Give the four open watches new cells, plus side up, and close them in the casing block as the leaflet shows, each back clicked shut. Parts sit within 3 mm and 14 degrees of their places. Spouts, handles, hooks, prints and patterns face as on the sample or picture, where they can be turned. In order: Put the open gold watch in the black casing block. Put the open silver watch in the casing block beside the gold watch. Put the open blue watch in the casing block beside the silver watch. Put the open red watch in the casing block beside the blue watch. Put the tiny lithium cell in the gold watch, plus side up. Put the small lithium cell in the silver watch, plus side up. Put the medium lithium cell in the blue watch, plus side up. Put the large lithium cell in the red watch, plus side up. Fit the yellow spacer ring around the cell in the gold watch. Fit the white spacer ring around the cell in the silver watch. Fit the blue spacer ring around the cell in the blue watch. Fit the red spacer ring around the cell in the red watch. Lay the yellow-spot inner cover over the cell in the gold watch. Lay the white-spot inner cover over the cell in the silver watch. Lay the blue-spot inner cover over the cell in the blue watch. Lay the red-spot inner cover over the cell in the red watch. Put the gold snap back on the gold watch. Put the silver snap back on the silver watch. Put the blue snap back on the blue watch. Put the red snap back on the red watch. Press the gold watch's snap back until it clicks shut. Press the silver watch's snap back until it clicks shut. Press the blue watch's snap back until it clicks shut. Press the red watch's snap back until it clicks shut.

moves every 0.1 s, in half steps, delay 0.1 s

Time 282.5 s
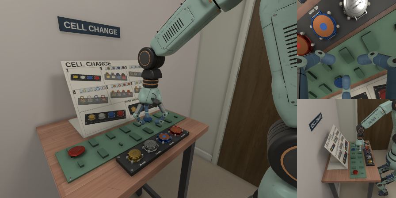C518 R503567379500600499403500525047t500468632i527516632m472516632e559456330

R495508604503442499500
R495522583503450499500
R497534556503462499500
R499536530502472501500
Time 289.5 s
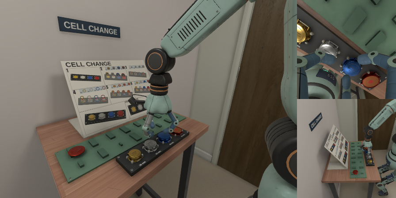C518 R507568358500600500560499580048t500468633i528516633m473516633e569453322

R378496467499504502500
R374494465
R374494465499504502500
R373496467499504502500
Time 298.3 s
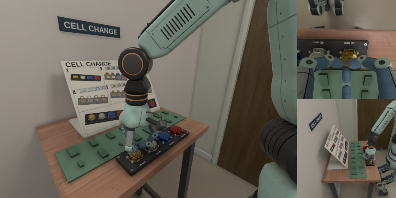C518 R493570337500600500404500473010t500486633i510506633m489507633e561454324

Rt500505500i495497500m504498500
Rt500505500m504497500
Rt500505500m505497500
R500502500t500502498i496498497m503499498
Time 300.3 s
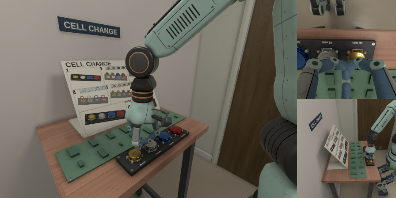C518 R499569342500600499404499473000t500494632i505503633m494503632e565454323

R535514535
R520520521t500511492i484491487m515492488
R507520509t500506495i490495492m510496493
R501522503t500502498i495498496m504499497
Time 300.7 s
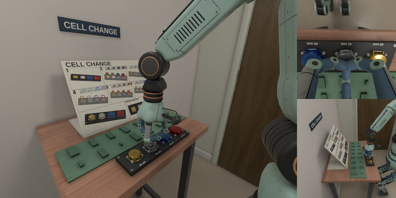C518 R505572349500600499404500473000t500494632i505503633m494503632e567453323

R500526500t500500498i497499497m502499498
R500528500t500503497i493497495m505498496
R500536500t500509494i487493490m512494491
R500538500501500498500t500514492i481489485m518490486
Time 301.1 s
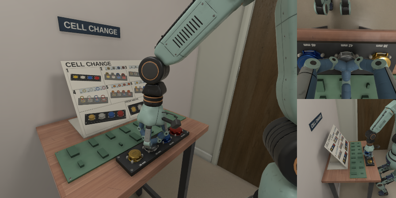C518 R505574349499600500404499473000t500493630i505503630m493503630e565454324

hold
R500526500
R502508501
R500492500t500514492m518490486
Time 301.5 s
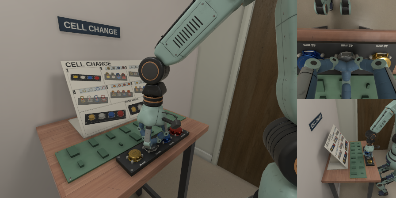C518 R505574349500600500404499473000t500494630i505503630m494503630e565454324

R500480500i480488484m519490485
R509472508t500514490
R523474520i480488482m519490483
R539486537
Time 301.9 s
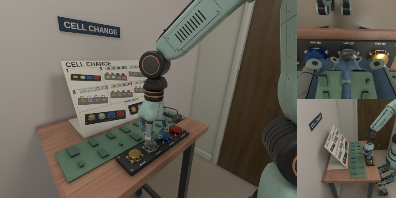C518 R506570350500600500404500473000t500494632i505503633m494503632e568453323

R549496550
R548506549t500514489
R537514536
R522514522t500511492i485491487m515493488
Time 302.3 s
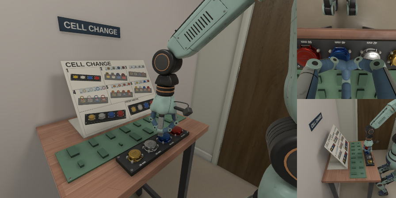C518 R516570360500600499404499473000t500494632i505503633m494503632e572452320

R509508508t500506495i490495492m509496493
Rt500502498i495498496m504499497
Rt500500499i497499498m502500499
Rm502500498
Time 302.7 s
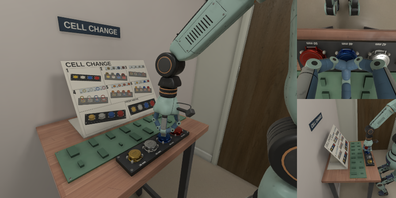C518 R518571361500600500404500473000t500493633i505504633m493503632e571452321

R499504502
R499512502
R500520500
R501526498
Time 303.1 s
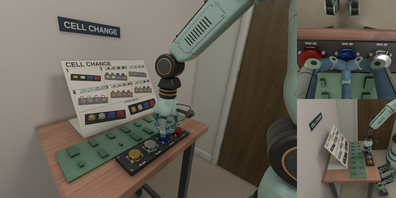C518 R518573362500600500404500473000t500492633i505504633m493504632e570452321

R500528500i497499498
R500536500t500507496i490495493m510495494
R500540500t500512493i484491487m516492488
Rt500513492i481489485m518490486
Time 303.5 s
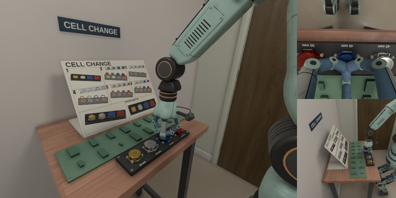C518 R518574361499600500404499473000t500493629i505504629m493503629e569453322

R500526500i481489487m518490488
R500508500t500513494
R502492501i481489486
R502480501t500514491i481489484m519490485
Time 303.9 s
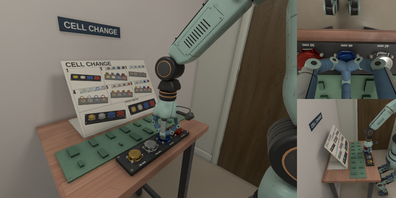C518 R518574361500600499404500473000t500494631i505503631m494503631e569453322

R508472510t500514490
R525474521i481488482m519490483
R540484538t500514489
R554496550
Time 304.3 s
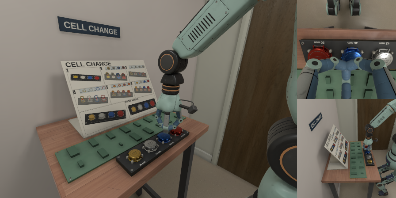C518 R522569365500600500404500473000t500494632i505503632m494503632e572452319

R550508548
R539516537
R523520520t500510492i485491487m515493488
R509520508t500506495i490494492m510496493
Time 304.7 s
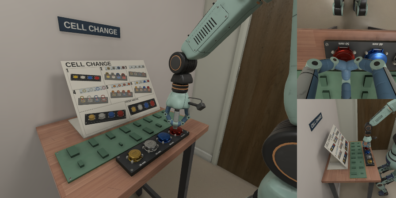C518 R531571374500600499404499473000t500494632i505503632m494503632e571452320

R502520501t500502499i495498497m504499498
R500524500t500500499i497499498m502501499
R500528500
R498536499t500506496i490495493m509496494
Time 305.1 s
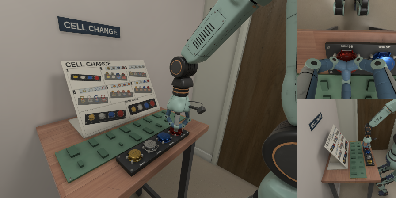C518 R532574374500600500404500473000t500493631i505503631m493503631e570453322

R498538499t500511493i484491488m515493489
R500538500t500514493i481490486m518491487
R500526500
R500508500i481489487
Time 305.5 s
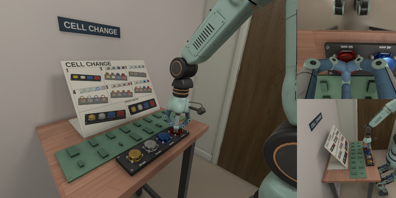C518 R532574374499600500404499473000t500493629i505503629m493503629e569453322

R498492499i481489486
R498480499t500514491i481488484m519490485
R500476500
Ri481488482m519490483
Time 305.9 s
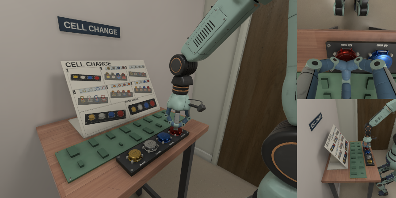C518 R531571374500600500404500473000t500494632i505503632m494503632e570452321

Rt500514489
hold
hold
R498478499t500509495i485491489m515492490
R495454497t500480514i512507513m488508513
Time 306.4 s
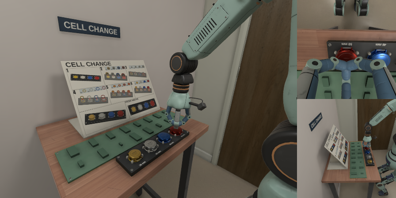C518 R532570374500600500404500473000t500494632i505503632m494503632e571452320

R482438487t500440519i551530519m449531519
R465432477t500434513i560535512m442535513
R446436466500502500500t500447500i552531500m452529501
R432446458t500474495i528516494m473516494
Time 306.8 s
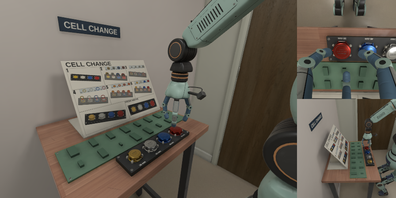C518 R528558371500600500404500473090t500444652i543526653m455526652e576451314

R429456456m487507496
R437464461i504502498
R449470468497502501500t500499499
R462478478
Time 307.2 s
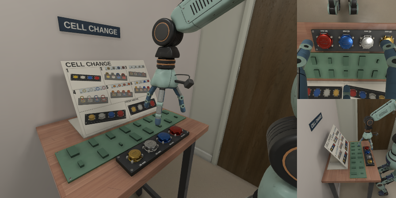C518 R513548363501600501403501474142t500418647i571541647m429541647e578451315

R479490488
hold
R500500500
hold
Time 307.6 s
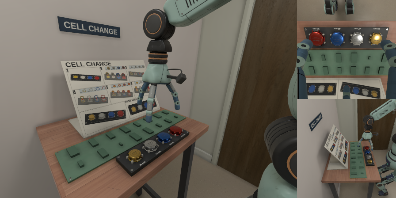C518 R508545359500600500403500475142t500418647i571541646m429541647e578451317

hold
hold
hold
hold
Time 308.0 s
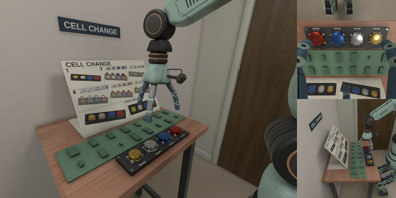C518 R508545359500600500403500475142t500418647i571541646m429541647e578451317

hold
hold
hold
hold
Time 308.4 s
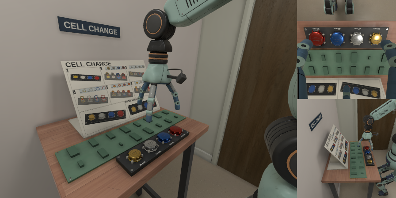C518 R508545359500600500403500475142t500418647i571541646m429541647e578451317

done
